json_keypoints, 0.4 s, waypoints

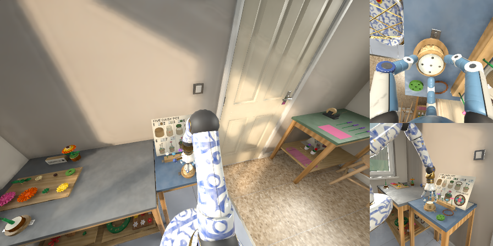R 482 -103 69, 0 -1 -100, 89 -46 1, 61, tips 0 -39 146, 33 19 147, -34 19 147. Base. Camera 21 117 811, 74 -32 -59, -39 -92 0
{"arm": {"points": [481.2, -101.7, 188.5, 445.7, -84.2, 68.2, 517.6, -121.8, 68.9], "thumb": [0.0, -39.2, 146.4], "index": [32.9, 18.5, 146.6], "middle": [-33.9, 18.9, 146.5]}, "base": [0.0, 0.0, 0.000]}

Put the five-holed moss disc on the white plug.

{"arm": {"points": [480.9, -102.6, 197.0, 444.6, -84.7, 76.7, 518.2, -123.2, 77.4], "thumb": [0.0, -39.4, 146.4], "index": [34.6, 20.1, 146.6], "middle": [-34.7, 20.2, 146.5]}}
